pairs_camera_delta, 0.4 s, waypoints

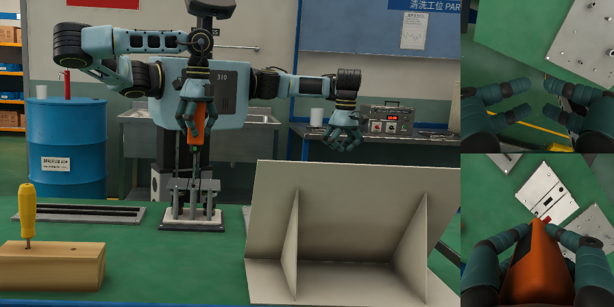R -89 -59 1102, -5 98 19, 67 -11 74, 17, tips 19 -17 130, 19 17 130, -19 18 131, -19 -18 130. L 337 -1 1300, -5 98 20, -89 4 -45, 13, tips 18 14 109, 19 -14 109, -19 -15 109, -19 14 109. Base. Camera 415, 5 -98 -19

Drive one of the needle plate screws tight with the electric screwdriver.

R: position x=-1 y=+4 z=+0 rotation rx=+0.2 ry=+0.3 rz=+0.2 grip=-15 thumb thumb_x=-1 thumb_y=+21 thumb_z=-10 index index_x=+2 index_y=-35 index_z=-22 middle middle_x=+2 middle_y=-37 middle_z=-23 ring ring_x=+2 ring_y=+35 ring_z=-21 | L: position x=-1 y=+0 z=-1 grip=-1 thumb thumb_x=+0 thumb_y=+0 thumb_z=+0 index index_x=+0 index_y=+0 index_z=+0 middle middle_x=+0 middle_y=+0 middle_z=+0 ring ring_x=+0 ring_y=+0 ring_z=+0 | base forward=+0 left=+0 turn_left=+0.0
